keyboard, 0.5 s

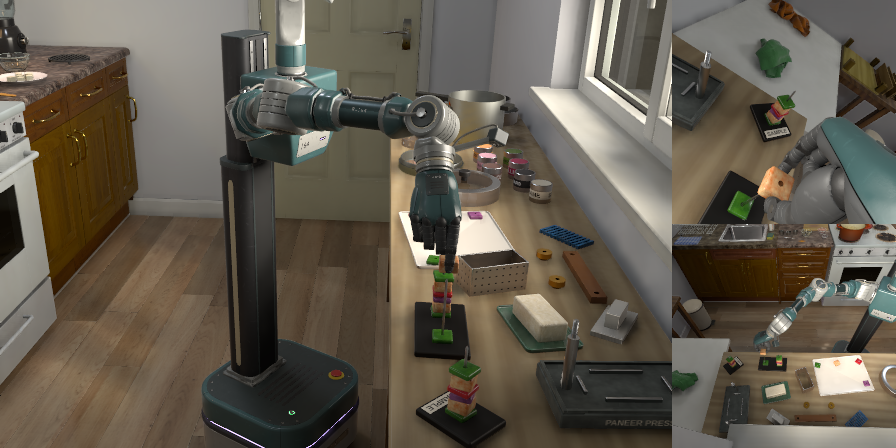R 182 484 1025, 10 99 -1, -10 0 -99, 14, tips 15 26 125, 15 65 125, 6 45 63, -10 43 56, -22 41 51. Base. Camera 1500, 0 38 92, 100 -1 0

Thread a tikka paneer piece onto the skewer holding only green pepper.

> a1 f14 s2 x13 index 1 -1 0
